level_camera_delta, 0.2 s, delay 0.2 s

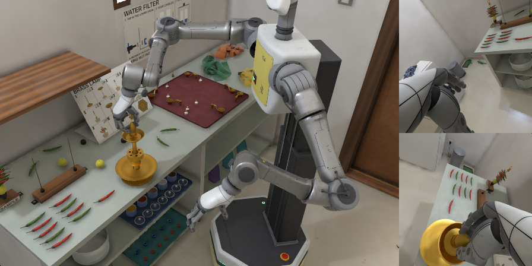R -260 915 1260, 30 94 17, -81 35 -47, 23, tips 15 30 134, 26 69 135, 6 70 135, -11 46 60. L 53 966 819, 0 100 0, 95 0 32, 104, tips 9 10 133, 25 -112 135, 7 -113 135, -11 -113 131. Base. Camera 1189, 1 60 80, 100 -2 0

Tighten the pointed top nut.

R499501502500569501485t500514497i498493498m500493498r500500500 L500500500 B500500500
